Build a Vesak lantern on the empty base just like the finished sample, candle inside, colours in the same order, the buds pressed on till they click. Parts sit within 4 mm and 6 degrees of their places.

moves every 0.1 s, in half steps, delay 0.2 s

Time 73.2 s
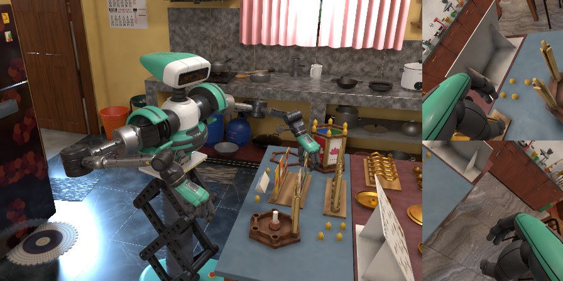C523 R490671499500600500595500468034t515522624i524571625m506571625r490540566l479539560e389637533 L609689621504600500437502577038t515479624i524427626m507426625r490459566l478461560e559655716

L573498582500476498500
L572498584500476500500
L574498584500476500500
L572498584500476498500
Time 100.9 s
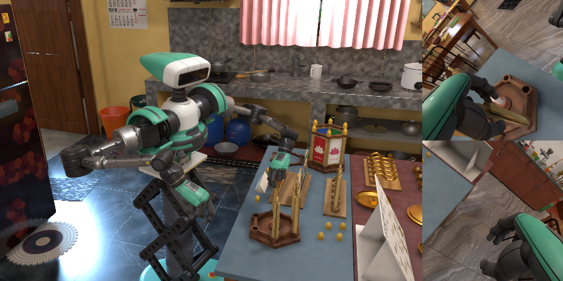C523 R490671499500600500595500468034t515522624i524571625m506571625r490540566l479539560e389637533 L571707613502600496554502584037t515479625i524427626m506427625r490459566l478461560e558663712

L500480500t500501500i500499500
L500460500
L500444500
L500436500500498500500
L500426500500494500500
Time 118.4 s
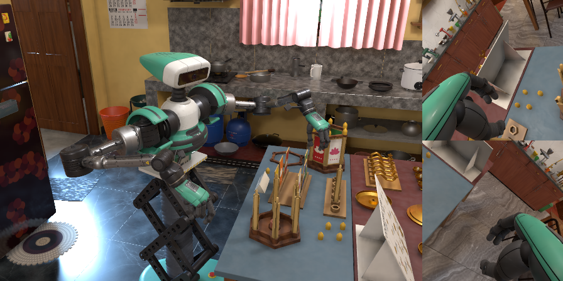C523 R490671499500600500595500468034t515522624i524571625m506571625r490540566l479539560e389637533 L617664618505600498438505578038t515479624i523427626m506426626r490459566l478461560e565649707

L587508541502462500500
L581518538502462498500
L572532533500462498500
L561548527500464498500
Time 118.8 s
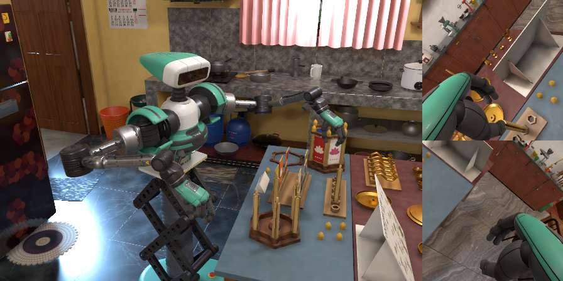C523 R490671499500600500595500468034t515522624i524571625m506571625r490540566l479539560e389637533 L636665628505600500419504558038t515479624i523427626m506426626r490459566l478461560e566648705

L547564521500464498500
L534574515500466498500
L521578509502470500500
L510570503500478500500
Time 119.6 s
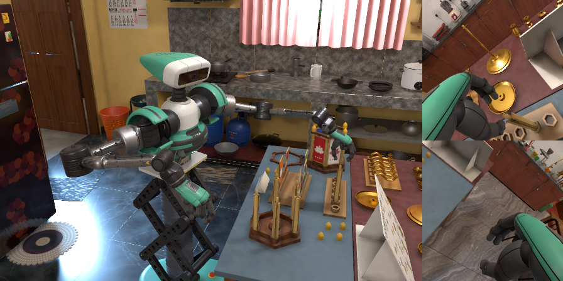C523 R490671499500600500595500468034t515522624i524571625m506571625r490540566l479539560e389637533 L648689634505600502403504523038t515479624i523427626m506426626r490459566l478461560e566655701

hold
hold
L500514500500502500500
L500532498
L500546498500502500500
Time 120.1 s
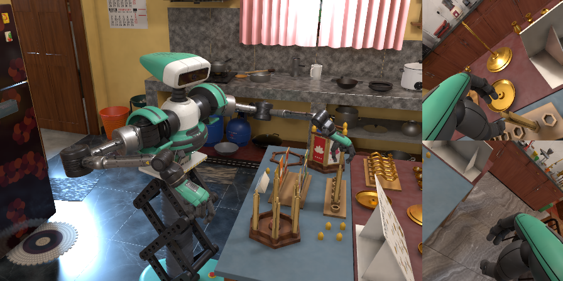C523 R490671499500600500595500468034t515522624i524571625m506572625r490540566l479539560e389637533 L648690634505600502402504522038t515479624i523427626m506426626r490459566l478461560e565656702

L500550500
L500550500
L500548500
L500538500
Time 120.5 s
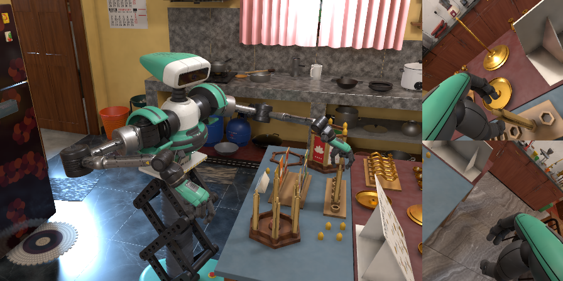C523 R490671499500600500595500468034t515522624i524571625m506572625r490540566l479539560e389637533 L648700634505600503403504523038t515479624i523427626m506426626r490459566l478461560e564659701

L500528500
L500514502
hold
hold
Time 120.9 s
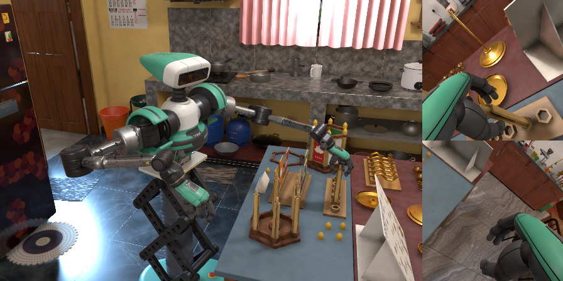C523 R490671499500600500595500468034t515522624i524571625m506571625r490540566l479539560e389637533 L648708634505600503403504523038t515479624i523427626m506426626r490459566l478461560e564661701

hold
L500500500
Lt501492500i498505500m498506500
Lt501491500i498504500m498504501
Lt501492500i498504500m498504501
Li499505500m499504501
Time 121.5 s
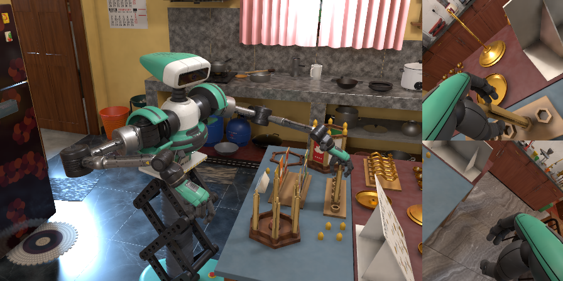C523 R490671499500600500595500468034t515522624i524571625m506572625r490540566l479539560e389637533 L648708634505600503403504523032t515476624i522429626m505429626r490459566l478461560e564661701

hold
Lm500504501
Lm500504500
Lm500505500
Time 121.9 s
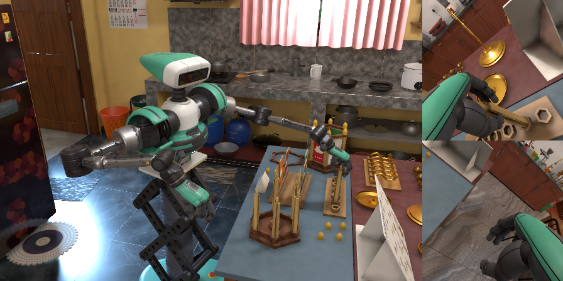C523 R490671499500600500595500468034t515522624i524571625m506572625r490540566l479539560e389637533 L648708634505600503403504523021t516470624i521435626m503434627r490459566l478461560e564661701

Lm500506499
Lm501506499
Lt500499500m501507498
Lt499497500
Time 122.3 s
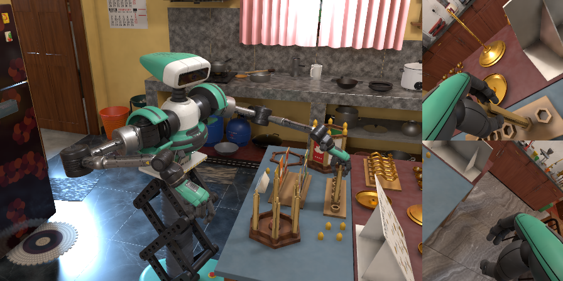C523 R490671499500600500595500468034t515522624i524571625m506571625r490540566l479539560e389637533 L648708634505600503403504523019t516471625i521435626m503439627r490459566l478461560e564661701

Lt499495499
L500496500t499493498
L500482500502502500500t499491498
L500464500t499490497
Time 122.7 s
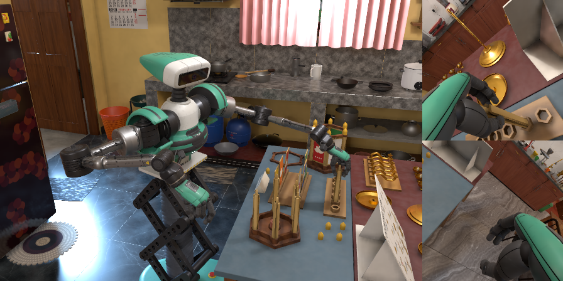C523 R490671499500600500595500468034t515522624i524571625m506571625r490540566l479539560e389637533 L648708634505600503403504523019t516472625i521435626m504441627r490459566l478461560e564661701

L500460500
L498466500
L498480500
hold
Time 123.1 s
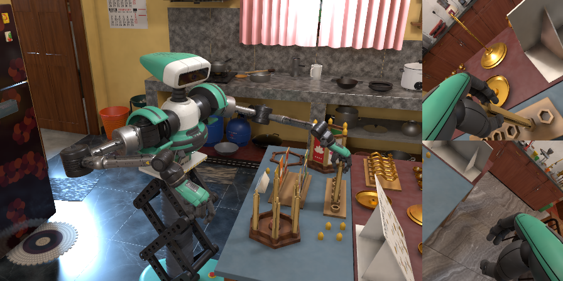C523 R490671499500600500595500468034t515522624i524571625m506571625r490540566l479539560e389637533 L648702634505600503403504524017t517468624i521435626m504439628r490459566l478461560e564659701

hold
hold
L494484497500502498500
L485468492500504498500
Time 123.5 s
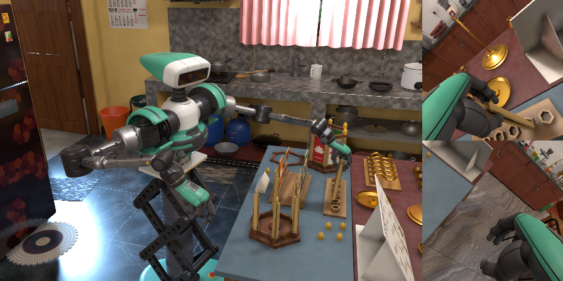C523 R490671499500600500595500468034t515522624i524571625m506571625r490540566l479539560e389637533 L648700634505600503403504524016t517468624i521435626m504438628r490459566l478461560e564659701

L470458483500510500500
L453458473500518502500e500484516
L439454465500522500500
L429448461500524500500
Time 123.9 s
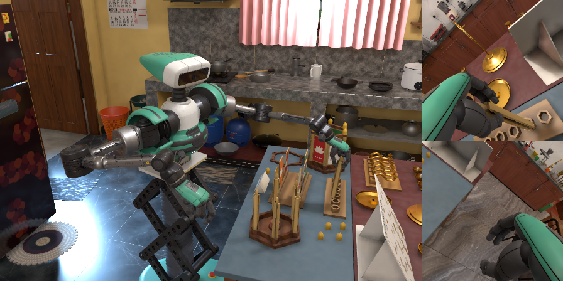C523 R490671499500600500595500468034t515522624i524571625m506571625r490540566l479539560e389637533 L643694631506600503404504529016t517468624i521435626m504438628r490459566l478461560e564657703

L425444459500526502500
L424444456500528502500
L424444454502528502500
L424444456502528502500
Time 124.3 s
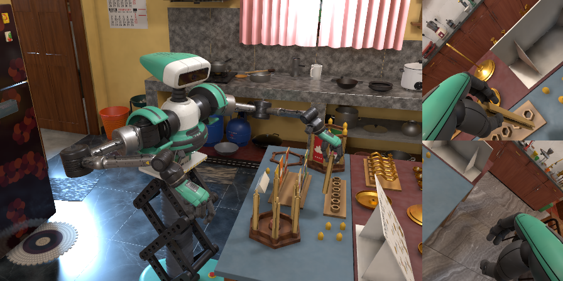C523 R490671499500600500595500468034t515522624i524571625m506571625r490540566l479539560e389637533 L629683622506600502411504546016t517468624i521435626m504438628r490459566l478461560e564654706

L428444457500526502500
L431450461500524502500
L440456467500522500500
L452464473500518500500e506486487
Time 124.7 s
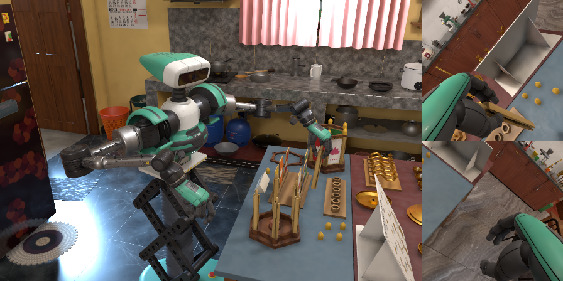C523 R490671499500600500595500468034t515522624i524571625m506571625r490540566l479539560e389637533 L613671613506600501422504562016t517468624i521435626m504438628r490459566l478461560e566652703

L465474479500514502500
L476482486500508502500
L489490494500504500500
L496494497500502500500
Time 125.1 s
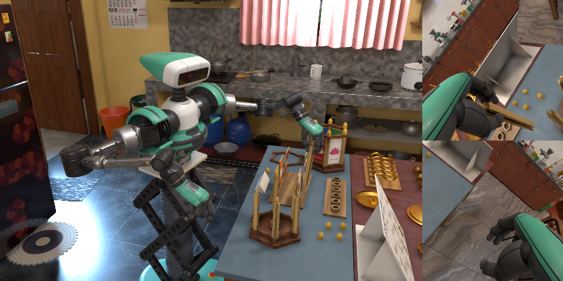C523 R490671499500600500595500468034t515522624i524571625m506571625r490540566l479539560e389637533 L604665607506600501430503571016t517468624i521435626m504438628r490459566l478461560e567650700

hold
hold
B499500501
B495497510
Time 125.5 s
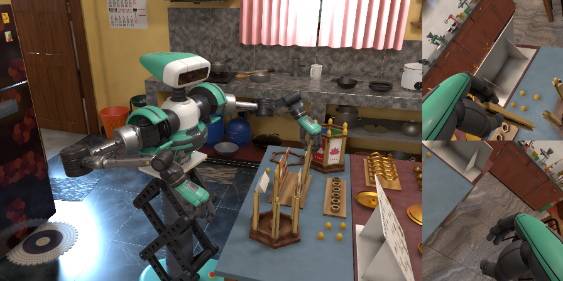C523 R490671499500600500595500468034t515522624i524571625m506571625r490540566l479539560e389637533 L603664606506600501431504572016t517468624i521435626m504438628r490459566l478461560e567650700

B487491527
B479485544
B473482556
L490494501 B471480561
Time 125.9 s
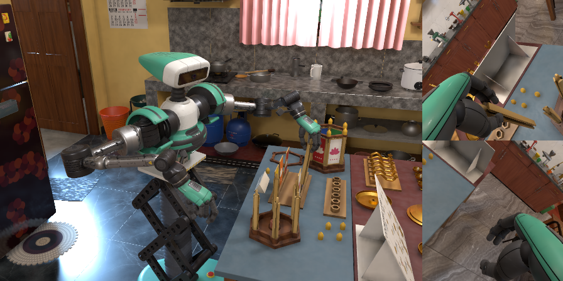C523 R494672500499600500596501473034t515522624i524571625m506572625r490540566l479539560e390637528 L601665614505600501427503568016t517468624i521435626m504438628r490459566l478461560e556650707

B472481559
B477484549
B485489533
B494495515
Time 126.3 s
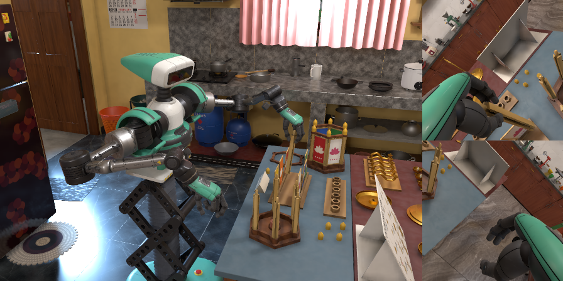C523 R501671507500600500599500490034t515522624i524571625m506572625r490540566l479539560e396637517 L587663637506600502416504555016t517468624i521435626m504438628r490459566l478461560e530650721

hold
hold
hold
hold
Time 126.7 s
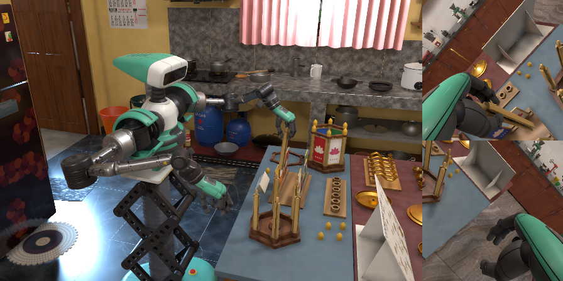C523 R504671508500600500600500494034t515522624i524571625m506571625r490540566l479539560e397637515 L585664642505600502414503551016t517468624i521435626m504438628r490459566l478461560e525650723

hold
hold
hold
hold
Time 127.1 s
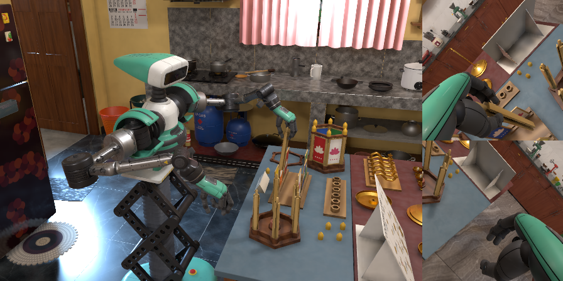C523 R503671509500600500600500494034t515522624i524571625m506571625r490540566l479539560e397637515 L584664642505600502414504551016t517468624i521435626m504438628r490459566l478461560e525650723

hold
L498496500
L496480497
L491464493500504500500
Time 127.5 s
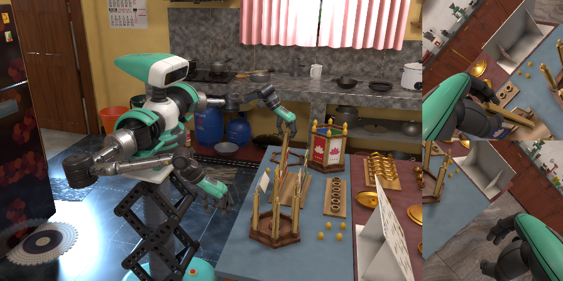C523 R504671509500600500600500494034t515522624i524571625m506572625r490540566l479539560e397637515 L585664642505600502414503551016t517468624i521435626m504438628r490459566l478461560e526650723

L475464476500512500500
L456474457498520498500
L436488438498526498500
L426498426498532498500
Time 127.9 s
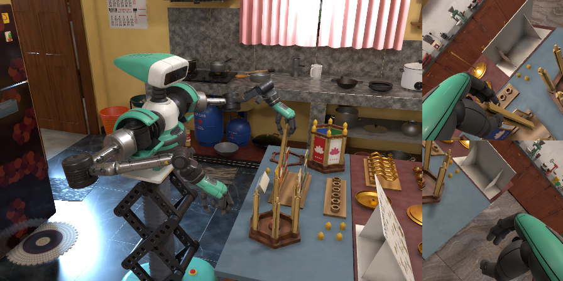C523 R504671509500600500600500494034t515522624i524571625m506571625r490540566l479539560e397637515 L581658638506600502417504556016t517468624i521435626m504438628r490459566l478461560e527649720

L421504421498534498500
L420508423498534498500
L422516426498534498500
L426528428496532497500e507518467
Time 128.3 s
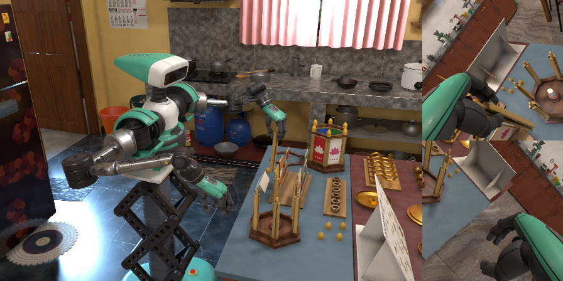C523 R504671509500600500600500494034t515522624i524571625m506571625r490540566l479539560e397637515 L566658622508600499432506574016t517468624i521435626m504438628r490459566l478461560e530651713

L435550436496528497500e502524474
L445570447498524498500e497532481
L467588467498516498500
L486598484
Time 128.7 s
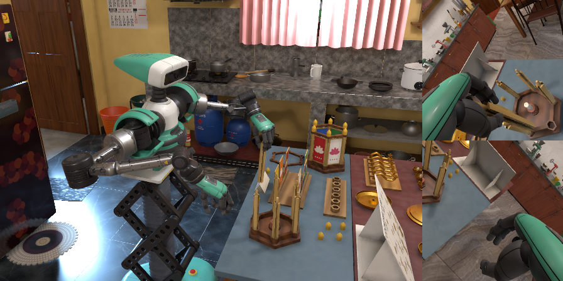C523 R504671509500600500600500494034t515522624i524571625m506571625r490540566l479539560e397637515 L552666607510599496451508587016t517468624i521435626m504438628r490459566l478461560e531656707

L497592495
L498580500
L500560502500500500500
L500544502
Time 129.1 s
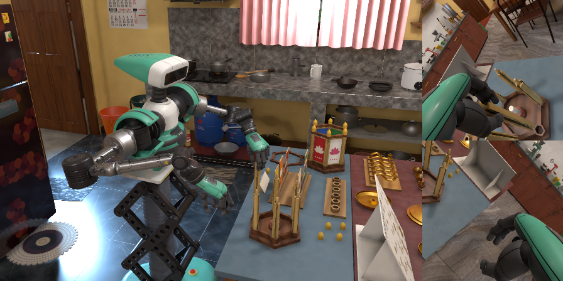C523 R504671509500600500600500494034t515522624i524571625m506571625r490540566l479539560e397637515 L549685604510599495455509589016t517468624i521435626m504438628r490459566l478461560e527665709

L500528500
L500520500
L500516500
L500514500
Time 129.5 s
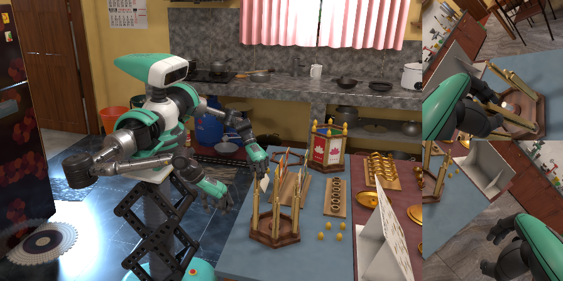C523 R504671509500600500600500494034t515522624i524571625m506571625r490540566l479539560e397637515 L548694604510599495455509589016t517468624i521435626m504438628r490459566l478461560e525667710

L500514500
L500512500
L500508500
hold
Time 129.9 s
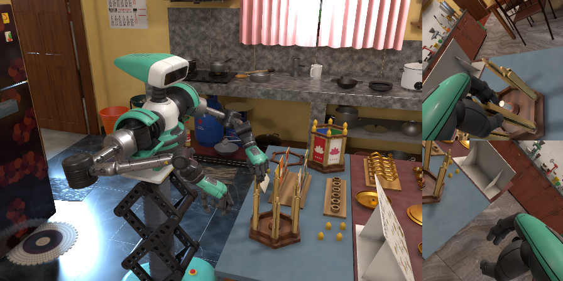C523 R504671509500600500600500494034t515522624i524571625m506571625r490540566l479539560e397637515 L548698604510599495455509589016t517468624i521435626m504438628r490459566l478461560e525669710

hold
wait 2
L500498502
hold
L498498502
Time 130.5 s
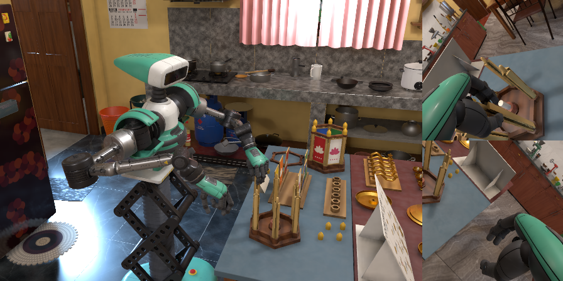C523 R504671509500600500600500494034t515522624i524571625m506571625r490540566l479539560e397637515 L549698604510599495455509589016t517468624i521435626m504438628r490459566l478461560e524669711

hold
hold
hold
L500502500
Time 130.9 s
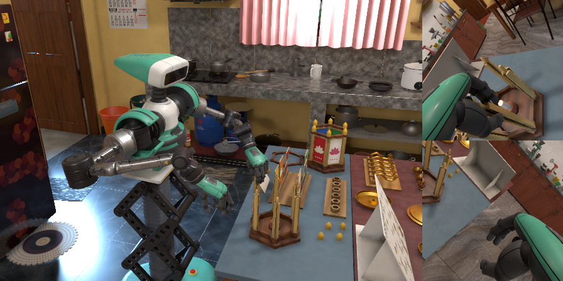C523 R504671509500600500600500494034t515522624i524571625m506571625r490540566l479539560e397637515 L548698604510599495455509589016t517468624i521435626m504438628r490459566l478461560e524669711

L500502500498500498500
L500502500499502496500
L500502500
L500504500500500498500
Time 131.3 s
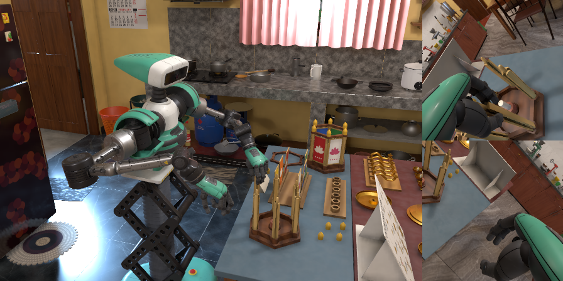C523 R504671509500600500600500494034t515522624i524571625m506572625r490540566l479539560e397637515 L548699604512599495456510589016t517468624i521435626m504438628r490459566l478461560e524669711

hold
L500502500498500498500
L500502500
hold
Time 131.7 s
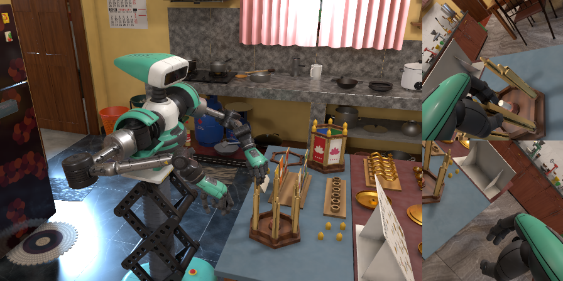C523 R504671509500600500600500494034t515522624i524571625m506571625r490540566l479539560e397637515 L549699604513599494456511589016t517468624i521435626m504438628r490459566l478461560e524669711

hold
hold
L498504500
L498508502500498500500
L500510502
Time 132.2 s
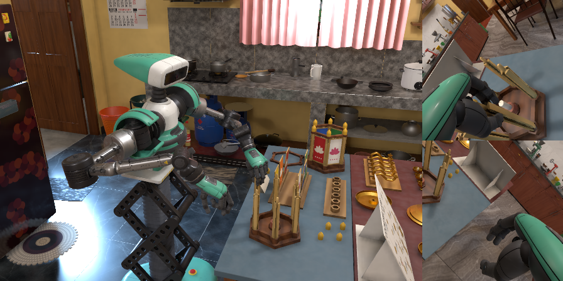C523 R504671509500600500600500494034t515522624i524571625m506571625r490540566l479539560e397637515 L549700604513599494456511589016t517468624i521435626m504438628r490459566l478461560e524670712

L500512500
L500518500
L498524500502500498500
L500524500
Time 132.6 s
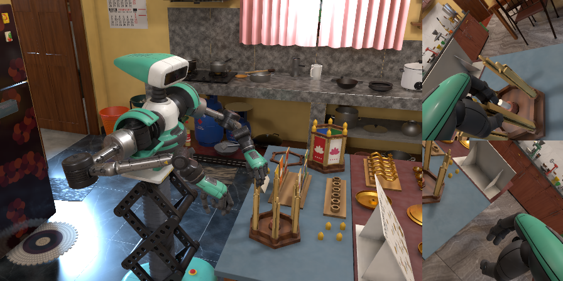C523 R504671509500600500600500494034t515522624i524571625m506571625r490540566l479539560e397637515 L548702604513599494455511589016t517468624i521435626m504438628r490459566l478461560e523671712

L498522498
L498514500
hold
hold
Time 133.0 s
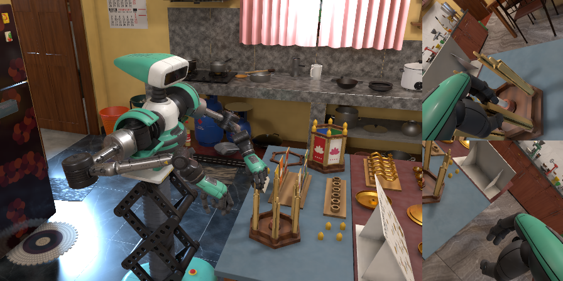C523 R504671509500600500600500494034t515522624i524571625m506572625r490540566l479539560e397637515 L548707604514599495455511589016t517468624i521435626m504438628r490459566l478461560e522672711

L500502500t499501500m500503499
Lt500501500m500501500
Li500499500m500499500
L500502500t500501500i500498500m500498500
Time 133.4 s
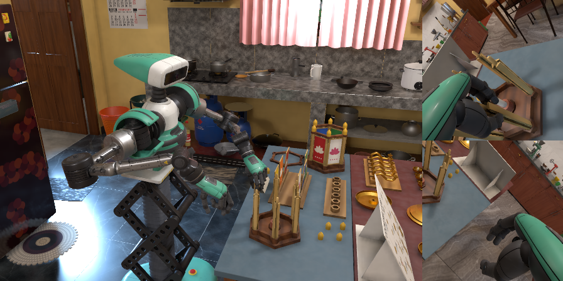C523 R504671509500600500600500494034t515522624i524571625m506571625r490540566l479539560e397637515 L548707604514599495455511589018t516470624i521435626m504438628r490459566l478461560e522673712

Lt500501500i500497500m500497500
Lt500503500i500496500m500497500
Lt499509500i501492500m500490498
Lt499507501i502494500m501491498
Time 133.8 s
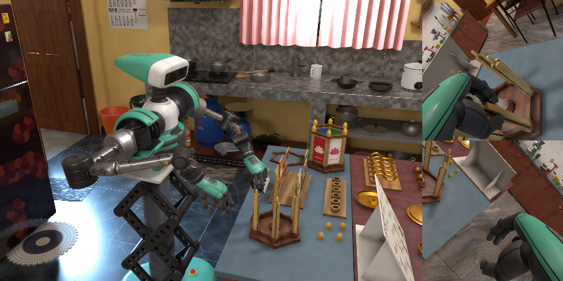C523 R504671509500600500600500494034t515522624i524571625m506571625r490540566l479539560e397637515 L548708604514599495455511589022t517471624i521432626m504435628r490459566l478461560e522673711

Lt499505500i502498500m502494498
hold
Li501501500
Lm501501499
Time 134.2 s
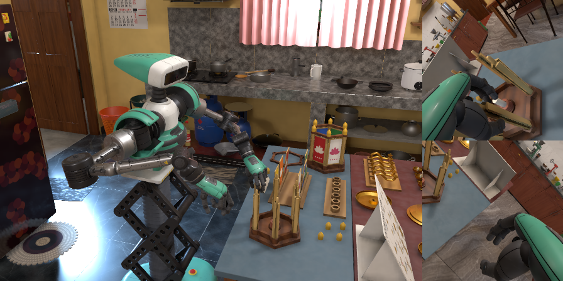C523 R504671509500600500600500494034t515522624i524571625m506571625r490540566l479539560e397637515 L548708604514599495455511589036t516478624i523428626m506427626r490459566l478461560e522673711

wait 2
L500482500e508486501
L500462500
L500446500
L500444500
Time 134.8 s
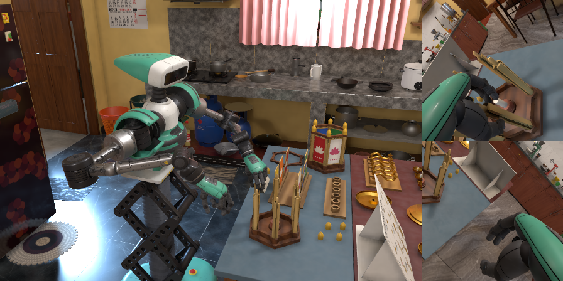C523 R504671509500600500600500494034t515522624i524571625m506571625r490540566l479539560e397637515 L548704604514599495455511589035t516478624i524428626m506428625r490459566l478461560e523670711

L500452500
L500464502
L500480500
hold
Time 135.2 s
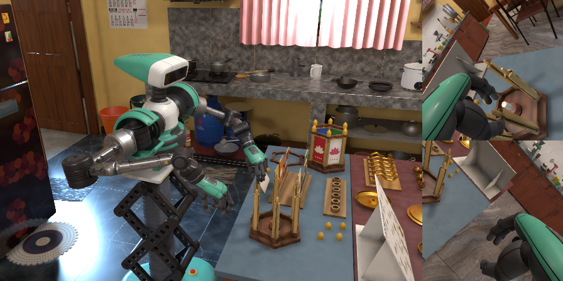C523 R504671509500600500600500494034t515522624i524571625m506572625r490540566l479539560e397637515 L548694604514599495455511589035t516478624i524428626m506428625r490459566l478461560e525667711

L500500500
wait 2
Le511472506
Le519446511
Le521436511
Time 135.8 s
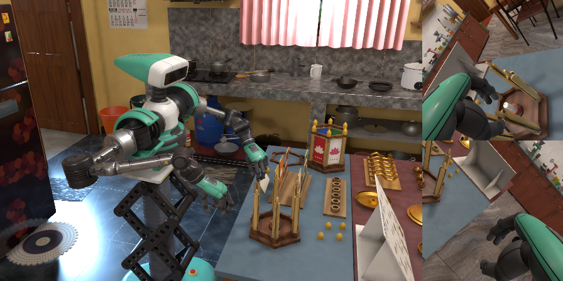C523 R504671509500600500600500494034t515522624i524571625m506571625r490540566l479539560e397637515 L548693604514599495455511589035t516478624i524428626m506428625r490459566l478461560e526665711

Le519434509
Le515436506
Le512440502
Le510440498
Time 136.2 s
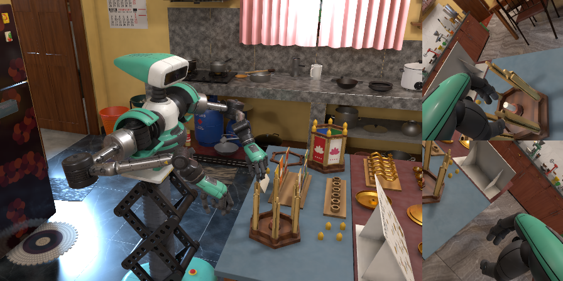C523 R504671509500600500600500494034t515522624i524571625m506571625r490540566l479539560e397637515 L548693604514599495455511589035t516478624i524428626m506428625r490459566l478461560e530651713

L498502500e510436498
Le507436493
Le505436493
L500498502e502434488
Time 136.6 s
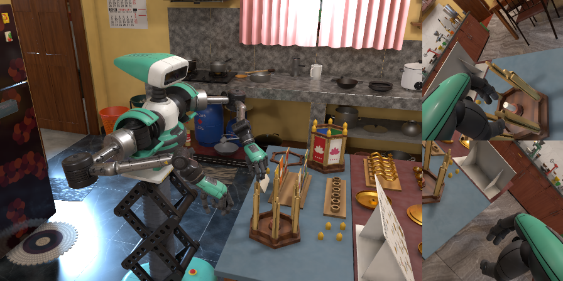C523 R504671509500600500600500494034t515522624i524571625m506571625r490540566l479539560e397637515 L548694604514599495455511589035t516478624i524428626m506428625r490459566l478461560e532638712

L500500502502500500500e501450492
Le501474496
L500502502
hold
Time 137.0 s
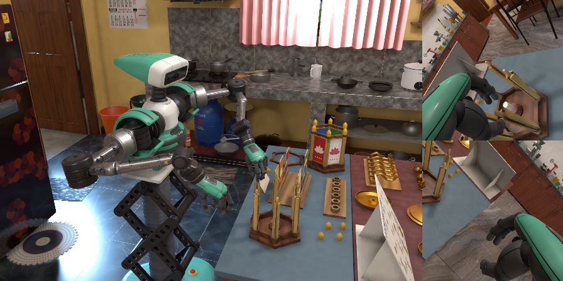C523 R504671509500600500600500494034t515522624i524571625m506571625r490540566l479539560e397637515 L548693604514599495455511589035t516478624i524428626m506428625r490459566l478461560e533628710

hold
L502482502i500502499
L505466509500496500500t499496500i500506499m500504500
L520468531500488502500i500505500
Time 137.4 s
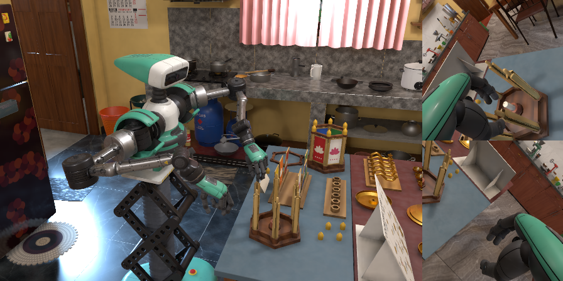C523 R504671509500600500600500494034t515522624i524571625m506571625r490540566l479539560e397637515 L548693604514599495455511589035t516478624i524428626m506428625r490459566l478461560e532628711

L534484554497480504500m500504500
L546502574497472506500t500501500i500499500m500500501e473502557
L554516585499466506500t501495499i500502499m500502499r500500499l501500499
L557520589499464506500t500499500i500501500m500502500r500501500l501500500
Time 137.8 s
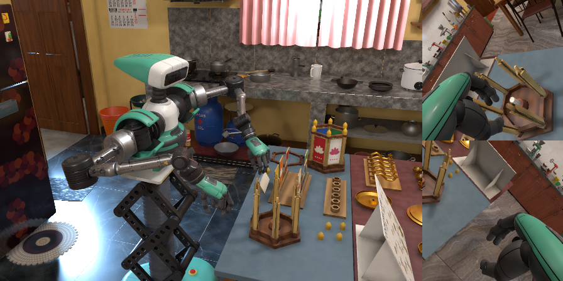C523 R504671508500600500600500494034t515522624i524571625m506572625r490540566l479539560e397637515 L553688612513599495446511583027t515474624i524433625m506432625r490459566l478461560e528627720

L557526589499464506500t500498500i500501500
L559522590499464506500t501493498i500504499m500504499r500500498l500500498
L559522590501464506500t500500501i500500501m500500501r500499500l499500500
L556522587501466506500t500498500i500501500m500502500l499500500
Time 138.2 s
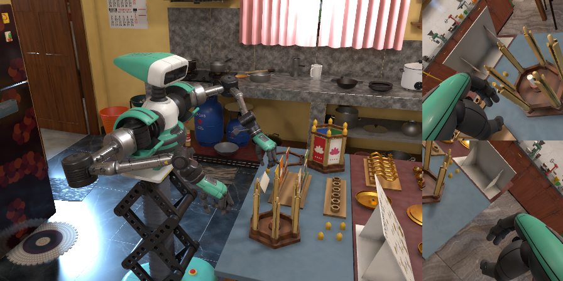C523 R504671509500600500600500494034t515522624i524571625m506571625r490540566l479539560e397636515 L565692631509600497426509566024t515472624i524434625m506434625r490460566l479461560e521631732

L551522580501468504500t499504502i500498501m500498501r500500501l500500501e478506525
L541532563501474504500i500499500e488504514
L530540543500482502500t500502500e495506505
L515538522e497510504
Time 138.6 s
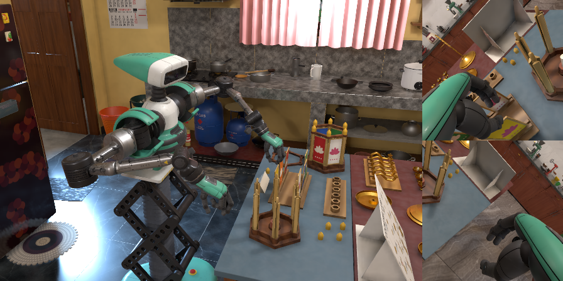C523 R504671509500600500600500494034t515522624i524571625m506571625r490540566l479539560e397637515 L575698649506600499411505546022t515472624i524435625m506435625r490460566l478461559e516633737

L505530509500498500500
L500518502
hold
hold
